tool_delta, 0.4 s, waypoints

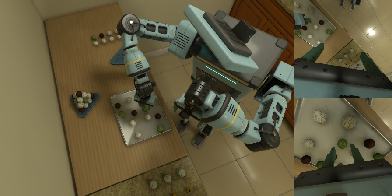R -18 1088 530, -1 100 0, 94 1 -34, 44. L 171 825 350, 0 100 0, 79 0 -61, 110. Base. Camera 1151, 0 88 47, 100 1 0

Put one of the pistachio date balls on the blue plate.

R502498509500500499500 L500500500 B500500500
